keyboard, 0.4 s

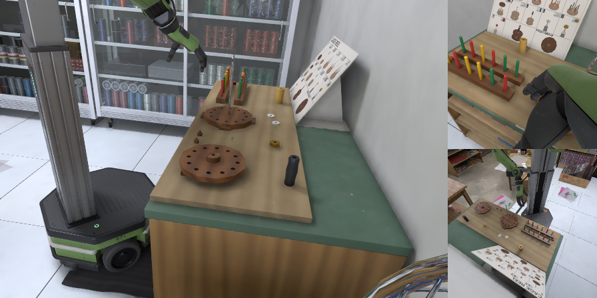R -116 248 1081, -12 91 40, 99 11 4, 96, tips 15 -12 123, 21 106 124, 4 106 125, -13 107 122. Base. Camera 1169, 3 48 88, 100 -7 0

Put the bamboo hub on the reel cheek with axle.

B 0 0 1.4
